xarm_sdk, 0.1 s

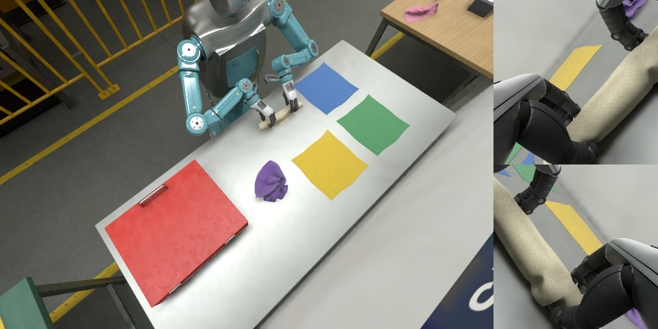R 454 -71 32, 26 0 -96, 94 22 26, 27, tips 19 20 125, 21 64 126, 4 60 126. L 460 76 32, 27 -1 -96, -94 23 -26, 27, tips 17 -21 125, 22 -64 126, 4 -62 126. Base. Camera 924 -526 1039, -33 21 -92, 61 79 -4
right.set_servo_cartesian([453.7, -71.0, 31.6, 165.1, 3.6, 102.5])
right.set_gripper_position(238)
right.move_thumb(18.7, 20.4, 124.9)
right.move_index(21.3, 64.4, 125.8)
right.move_middle(4.4, 60.2, 125.9)
left.set_servo_cartesian([459.7, 75.5, 32.0, -164.9, 3.2, -102.8])
left.set_gripper_position(238)
left.move_thumb(16.7, -21.2, 124.6)
left.move_index(21.7, -64.2, 125.9)
left.move_middle(4.2, -61.9, 125.5)
base.move(0.0, 0.0, 0.0)

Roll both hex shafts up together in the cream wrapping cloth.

right.set_servo_cartesian([453.0, -70.6, 25.1, 172.3, 2.1, 102.8])
right.set_gripper_position(106)
right.move_thumb(17.3, 43.1, 119.0)
right.move_index(20.3, 50.3, 121.6)
right.move_middle(4.6, 53.1, 122.7)
left.set_servo_cartesian([459.0, 76.1, 25.6, -172.0, 1.9, -103.1])
left.set_gripper_position(108)
left.move_thumb(16.5, -43.2, 119.0)
left.move_index(20.9, -51.3, 121.8)
left.move_middle(4.8, -55.8, 123.2)
base.move(-0.1, 0.0, 0.0)
